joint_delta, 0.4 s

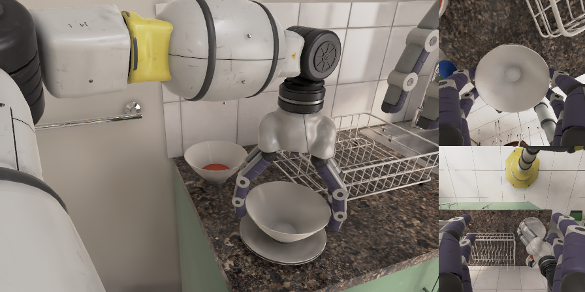R joints 143 29 -97 102 140 -99 -22, 449 -129 395, 0 0 -100, -11 99 0, 202, tips 29 -117 235, 29 116 235, -29 116 235, -29 -116 235. L joints 115 19 -102 97 -67 84 -42, 628 43 94, 0 0 -100, -45 -89 0, 174, tips 30 101 236, 29 -99 236, -29 -98 236, -29 101 235. Torso joints 555. Camera 126 330 531, 86 -22 -46, -25 -97 1

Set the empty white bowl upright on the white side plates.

L499500500500500500500507t500504500i500495500m500495500r500505500
